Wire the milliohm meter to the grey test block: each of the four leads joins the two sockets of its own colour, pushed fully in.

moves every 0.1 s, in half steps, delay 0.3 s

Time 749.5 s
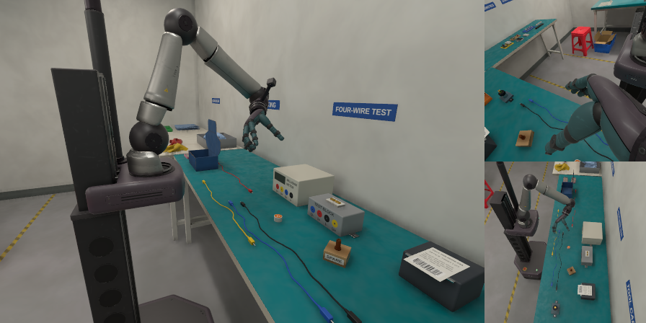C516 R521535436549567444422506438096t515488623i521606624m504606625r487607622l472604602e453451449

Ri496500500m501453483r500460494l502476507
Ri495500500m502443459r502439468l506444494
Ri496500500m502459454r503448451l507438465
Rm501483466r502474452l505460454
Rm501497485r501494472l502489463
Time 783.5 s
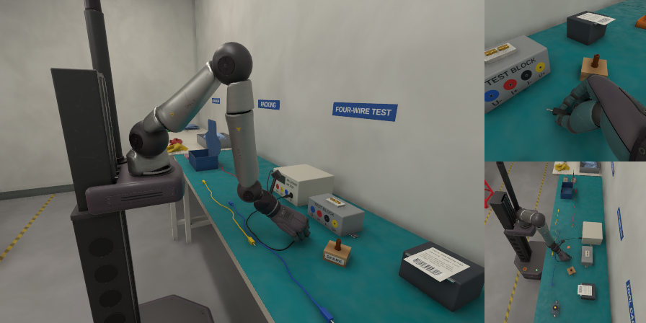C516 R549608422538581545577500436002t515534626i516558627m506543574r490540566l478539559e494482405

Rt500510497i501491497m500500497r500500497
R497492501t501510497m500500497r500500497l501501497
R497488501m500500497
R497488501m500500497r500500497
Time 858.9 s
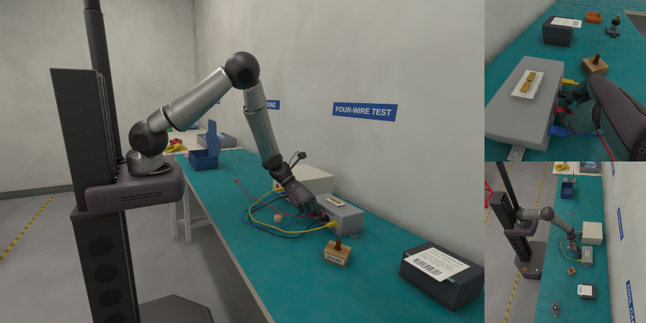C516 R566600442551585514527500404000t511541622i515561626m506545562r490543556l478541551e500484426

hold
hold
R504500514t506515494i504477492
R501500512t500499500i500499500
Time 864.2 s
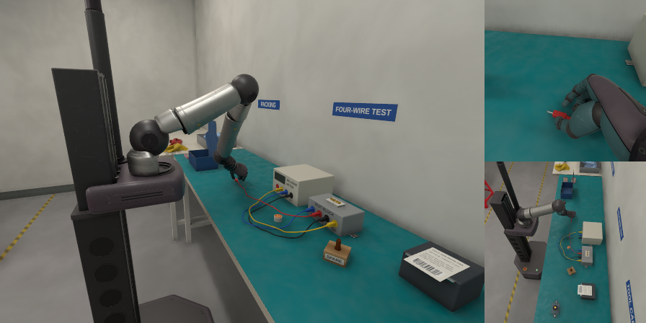C516 R494606547481580557595500531010t515530624i515565625m506543574r490540566l478539560e502495460

hold
Rt500504500i500496500
hold
hold
Rt500504500i501496500
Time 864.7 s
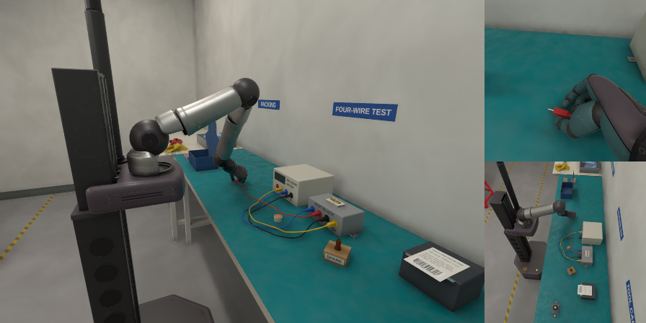C516 R493608548482580557595500531010t515530624i515565625m506543574r490540566l478539560e502498462

Ri501496500
Rt500503500i501496500
hold
Rt501509497i501491497m500500498r500500498l501501498
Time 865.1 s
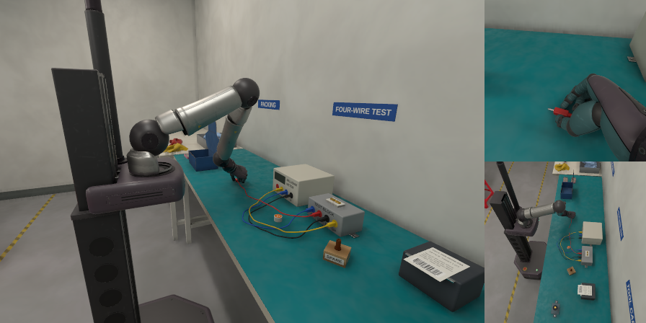C516 R493608548482580557595500531004t515534624i515561625m506544574r490540566l478539560e502498462

Rt502517493i503484493m500500497r500500497l501500497
Rt502519492i503482492m500500497
Rt502519493i503481492m500500497r500500497l501500497
R498492499m500500497r500500497
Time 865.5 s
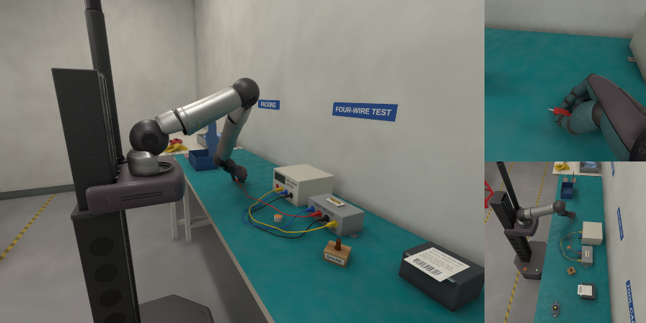C516 R494608548482580557595500531001t515535624i516559626m506544574r490540566l479539560e502498462

R498488499m500500497l501500497
R498488499m500500497r500500497l500500498
hold
Rm500500497r500501497l500500498
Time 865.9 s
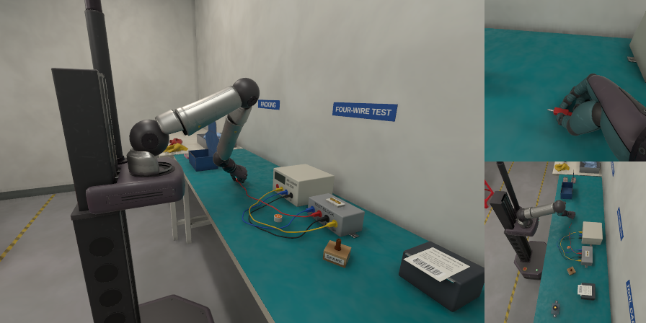C516 R493608548482580557595500531000t515537624i517558625m506544570r490540562l479539556e502498462

hold
hold
R503486490500502500500t503518493m500501497r499501498l500501499
R506472480500504500500
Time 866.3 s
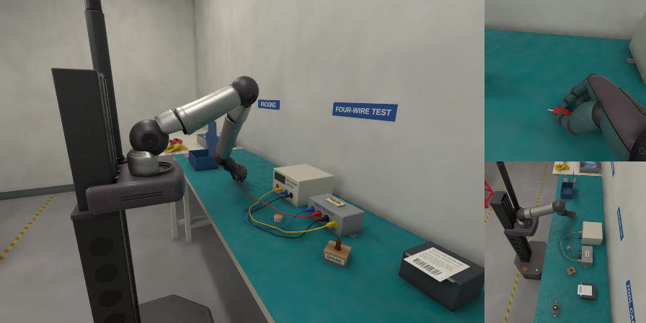C516 R493607548482580557595500531000t515537624i517558625m506544566r490540558l479539553e502497462

R509460466500516500500
R511454458500530500500
R514456449500544500500r500502499l500501499
R518460441500554500500
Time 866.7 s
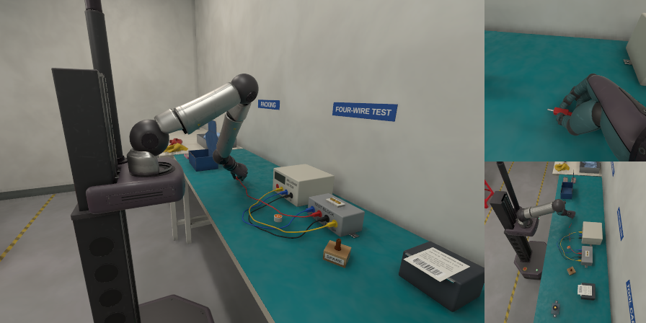C516 R494604546483580557596500529000t515537624i517558625m506545563r490541557l478540552e501495460

R522466434500560500500e479472505
R524470434501564498500e482480508
R526476435500568500500e486490513
R525482436500568500500e489496517
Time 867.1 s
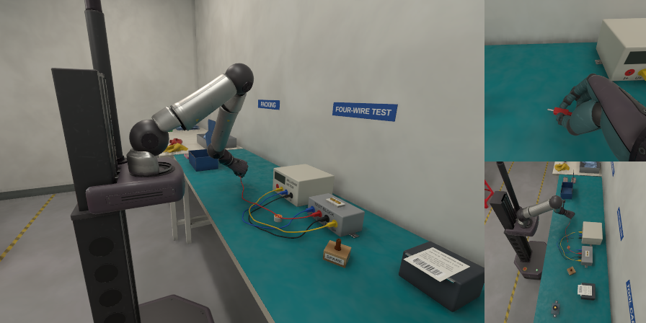C516 R498597538498580560600500504000t515537624i517558625m506545563r490543556l478541551e497487459

R526486439500568500500e492502519
R529492438498568499500e498508517
R532496440498568499500
R536498442500568500500
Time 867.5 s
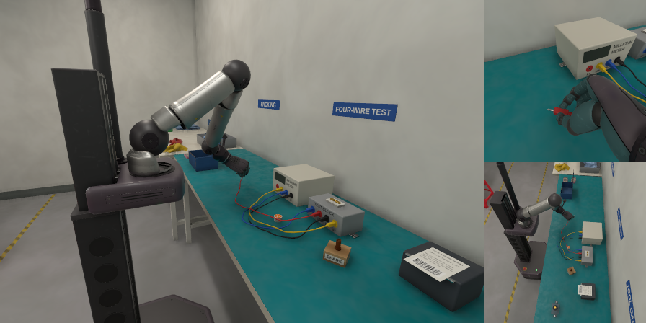C516 R503593527520580556594500466000t515537624i517558625m506545563r490543556l478541551e495484461

R538502443500568500500t504518493l500501500
R545506442500568500500
R551512443500568500500
R558518447500564500500
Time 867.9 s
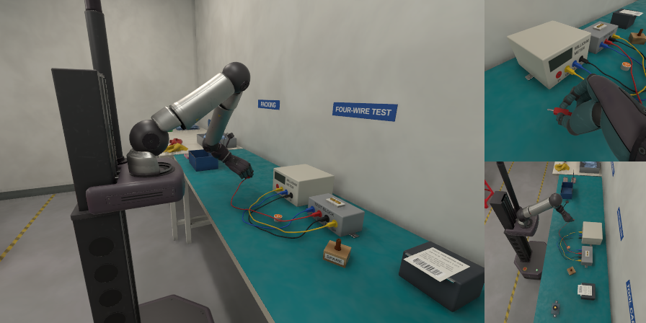C516 R509592517541580544573500432000t515537624i517558625m506545563r490543556l478541551e494485463

R567524456500548500500
R571530465500530500500
R567530481500516500500
R554526493e519532494
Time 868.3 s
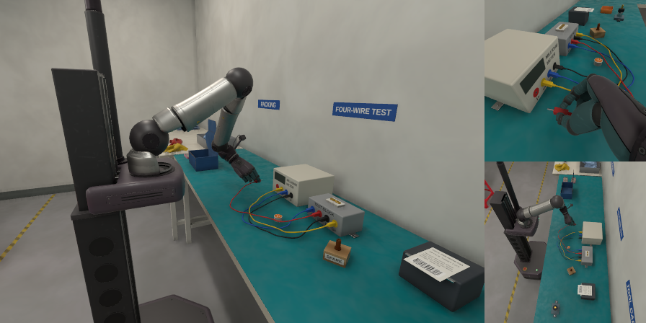C516 R519595507554580525542500409000t516537624i517558625m506545563r490543556l478542551e497490464

R534516500
hold
hold
hold
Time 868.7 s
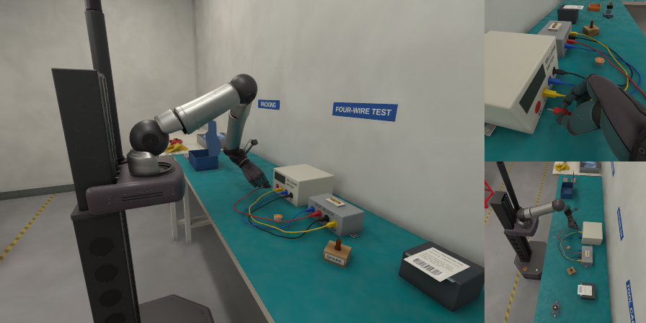C516 R530600504556580519532500405000t516537624i517558625m506545563r490543556l478542551e500495462

hold
R504498500499498502500
R510498503
R513498505499498502500
R513500505
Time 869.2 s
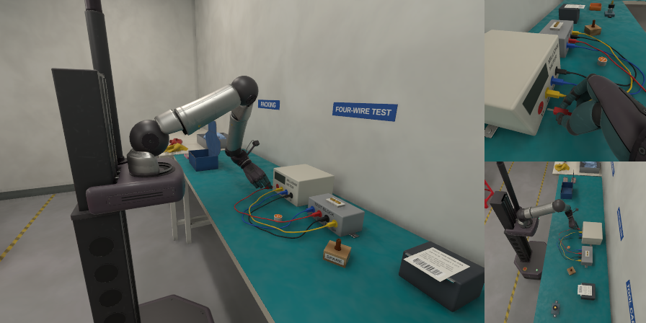C516 R531601504556580519532500405000t516537624i517558625m506545563r490543556l478542551e501496462

R512500504
R510498503
R508498502500502500500
R508498502500504500500
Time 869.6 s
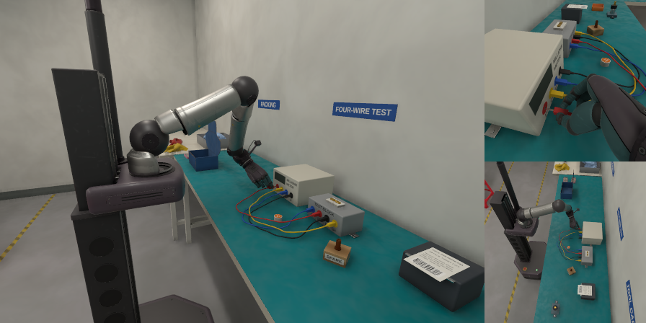C516 R533601505555581519533500406000t516537624i517558625m506545563r490543556l478542551e502496462

R508498502500506500500
R507498504500506500500
R507498504500506500500
R507498504500506500500
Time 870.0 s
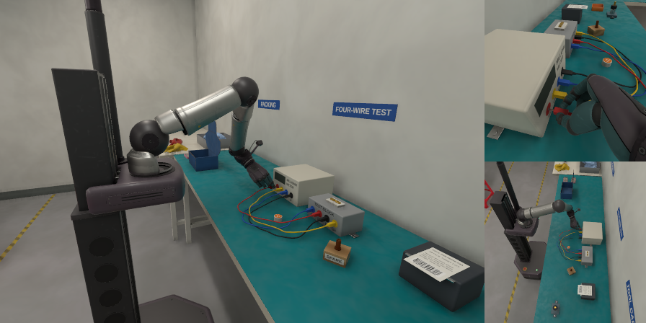C516 R535601506556581518532500405000t516537624i517558625m506545563r490543556l478542551e502497462

R508498502
hold
hold
Rt506518494
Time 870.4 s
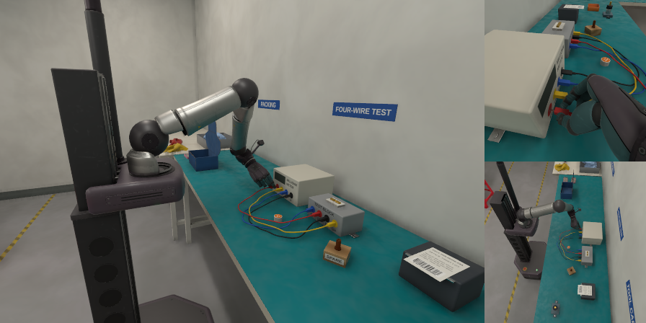C516 R536601506556581516528500404000t515537623i517558625m506545563r490543556l478542551e502498463

hold
hold
hold
R503498499
Rt506528487i505472486r500500501
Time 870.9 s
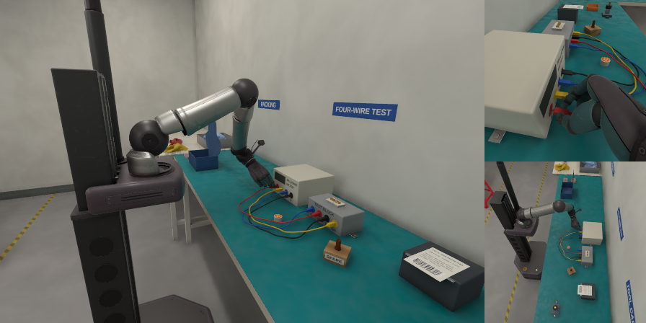C516 R536601507556581516528500404000t516537624i517558625m506545563r490543556l478542551e502498463

R504498502t507535481i507465480
R506498506501502498500t507536480i507464479
R508498507
R509498509501504498500r500500499
